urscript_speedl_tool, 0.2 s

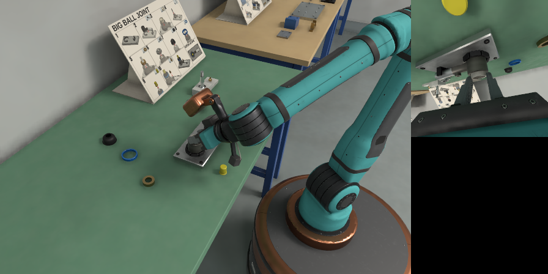R -22 613 715, -58 62 53, -67 1 -75, 31. Camera 1506, 0 65 76, 100 -1 0

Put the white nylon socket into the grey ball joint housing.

speedl(in_tool([0.000, 0.000, 0.000, 0.00, 0.00, 0.00]), a=5)
rq_move(153)
